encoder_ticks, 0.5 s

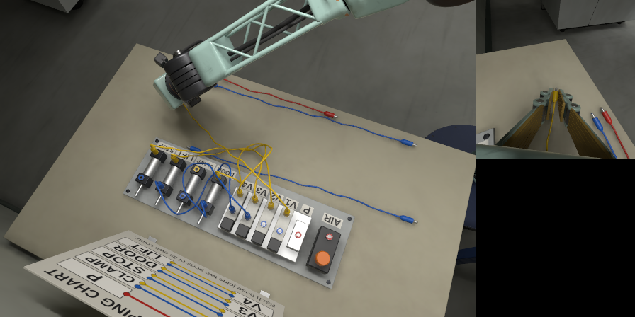R joints -29 71 53 -43 44 84, 1118 422 30, 52 -26 -82, -44 -90 0, 13. Torso joints 145. Camera 647 814 839, 22 -31 -92, -90 -42 -8
1717,2851,2647,1556,2547,3005,13,145

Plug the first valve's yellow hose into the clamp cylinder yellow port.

1719,2834,2646,1593,2558,2977,0,145
